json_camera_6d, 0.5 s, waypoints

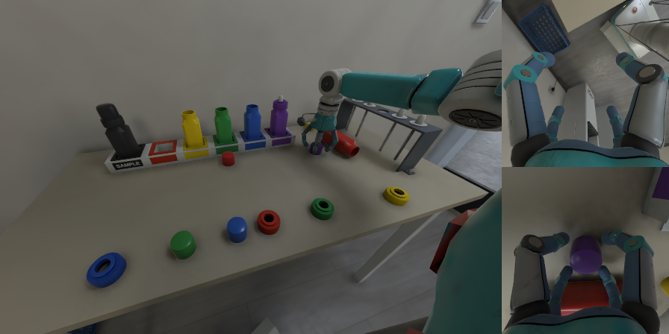R 241 -77 613, 0 77 63, 47 -56 68, 58, tips 0 -36 123, 36 0 123, 0 36 123, -36 0 123. L -425 49 -34, 0 79 61, 81 -36 47, 100, tips 0 57 123, 57 0 123, 0 -57 123, -57 0 123. Base. Head -36 38. Camera 343, 0 -79 -62
{"right": {"position": [0.241, -0.077, 0.613], "rotation": [-0.881, -0.301, 0.366, 0.474, -0.557, 0.682], "gripper": 0.058, "thumb": [0.000, -0.036, 0.123], "index": [0.036, 0.000, 0.123], "middle": [0.000, 0.036, 0.123], "ring": [-0.036, 0.000, 0.123]}, "left": {"position": [-0.425, 0.049, -0.034], "rotation": [-0.587, -0.493, 0.642, 0.810, -0.356, 0.467], "gripper": 0.100, "thumb": [0.000, 0.057, 0.123], "index": [0.057, 0.000, 0.123], "middle": [0.000, -0.057, 0.123], "ring": [-0.057, 0.000, 0.123]}, "base": [0.000, 0.000, 0.000], "head": [-0.627, 0.664]}

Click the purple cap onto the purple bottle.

{"right": {"position": [0.242, -0.077, 0.614], "rotation": [-0.881, -0.301, 0.366, 0.474, -0.557, 0.682], "gripper": 0.025, "thumb": [0.000, -0.023, 0.121], "index": [0.020, 0.000, 0.121], "middle": [0.000, 0.019, 0.121], "ring": [-0.021, 0.000, 0.121]}, "left": {"position": [-0.425, 0.049, -0.034], "rotation": [-0.587, -0.493, 0.642, 0.810, -0.356, 0.467], "gripper": 0.100, "thumb": [0.000, 0.057, 0.123], "index": [0.057, 0.000, 0.123], "middle": [0.000, -0.057, 0.123], "ring": [-0.057, 0.000, 0.123]}, "base": [0.000, 0.000, 0.000], "head": [-0.626, 0.661]}
